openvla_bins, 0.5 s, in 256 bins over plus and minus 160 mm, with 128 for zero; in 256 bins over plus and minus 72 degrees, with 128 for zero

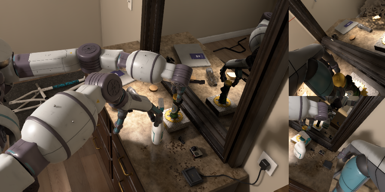R -29 102 986, -5 75 66, 92 -21 32, 119, tips 21 -14 152, 30 130 154, 6 130 155. L 174 -8 1461, -4 73 68, 3 68 -73, 41, tips 21 -23 154, 30 -85 155, 6 -84 155. Base. Camera 2052, 5 -75 -66

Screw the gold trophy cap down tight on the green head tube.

128 128 128 128 128 128 255 128 128 128 128 128 128 128 128 128 129 129 130 126 170 167 51 128 123 128 128 132 127 128 129 128 128 128 128
